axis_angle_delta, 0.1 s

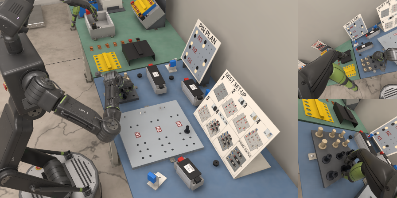R 467 -108 24, 0 -1 -100, 88 47 0, 28, tips 15 26 125, 23 68 125, 6 69 125, -10 41 66, -21 39 59. L 360 36 434, 0 0 -100, -100 0 0, 96, tips 15 12 123, 21 -106 124, 4 -106 125, -13 -107 122, -28 -104 102. Base. Camera -74 -1247 1174, 38 62 -69, 85 -53 0

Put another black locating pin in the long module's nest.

right position: 0.0 0.0 0.0; gripper: 2.1; thumb: 0.0 0.6 0.0; index: 0.0 -0.5 0.0; middle: 0.0 -0.5 0.0; ring: 0.0 0.1 -0.1; little: 0.0 0.0 -0.1
left position: 0.0 0.0 0.0
